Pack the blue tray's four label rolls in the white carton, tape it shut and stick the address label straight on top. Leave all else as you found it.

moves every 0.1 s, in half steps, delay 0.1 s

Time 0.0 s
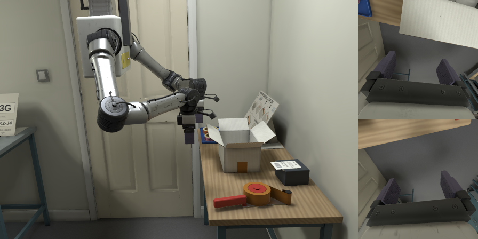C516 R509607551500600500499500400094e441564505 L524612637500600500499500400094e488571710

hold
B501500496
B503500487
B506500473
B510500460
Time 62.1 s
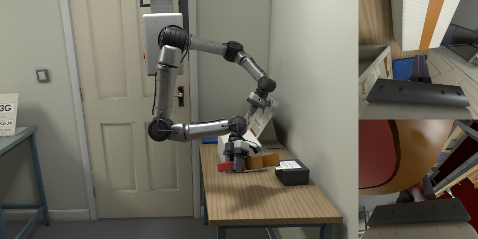C516 R551633518479586453550468420022e482598562 L593609641453588499412453498000e580529704

R492546475545542497500
R495548476543540497500
R497556482533532498500
R496566489522522497500
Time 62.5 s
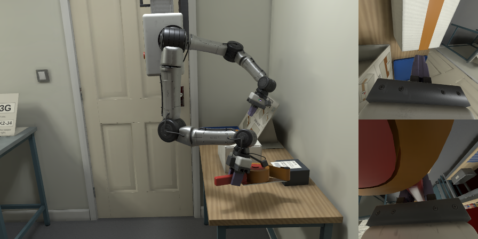C516 R549645513470595487524494403022e493599562 L593609641453588499412453498000e580529704

R498570494511510496500
R499568498
R502552499
R502540499503500497528
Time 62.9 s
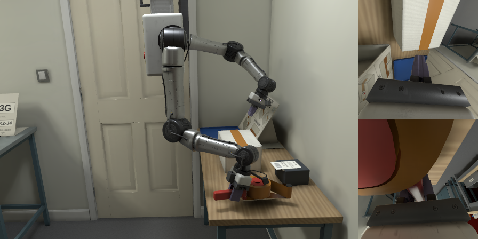C516 R549658513470595493519499402022e496599561 L593609641453588499412453498000e580529704

R504528499
R501520498
R498512501
hold
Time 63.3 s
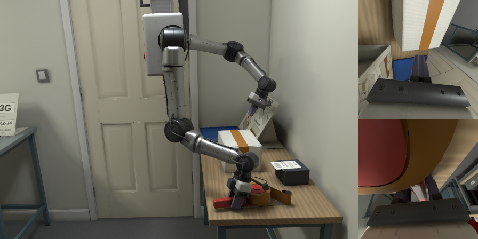C516 R549664512471595495519500402045e498599560 L593609641453588499412453498000e580529704

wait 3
R500500500
hold
hold
Re492498488
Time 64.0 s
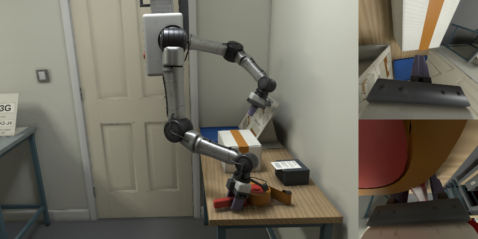C516 R549664512471596495519500402050e498599560 L593609641453588499412453498000e580529704

R502500499e475492460
Re466486437
Re465480427
Re471474425
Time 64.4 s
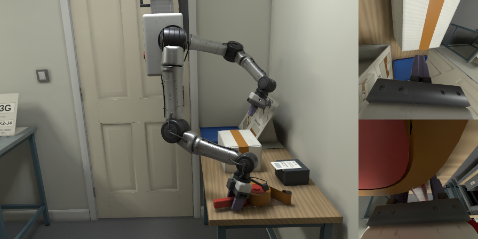C516 R549664512471596494519500402050e494598553 L593609641453588499412453498000e580529704

Re477470425
Re483468424
Re489464424
Re496460426
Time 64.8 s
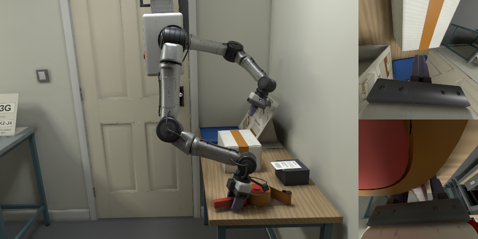C516 R549664512471595494519500402050e489592537 L593609641453588499412453498000e580529704

Re503456428
Re510454430
Re515452433
Re522452437
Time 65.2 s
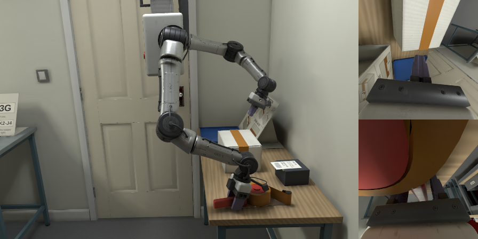C516 R549664512471595494519500402050e490583522 L593609641453588499412453498000e580529704

Re528452441
Re532452446
R500498500e531458457
Re518474478
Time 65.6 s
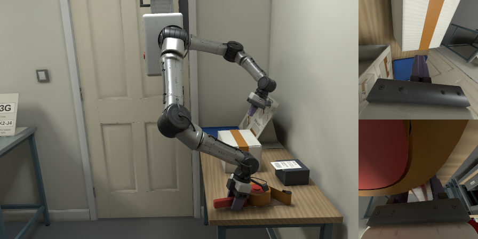C516 R549664512471596494519500402050e496573510 L593609641453588499412453498000e580529704

hold
hold
hold
hold
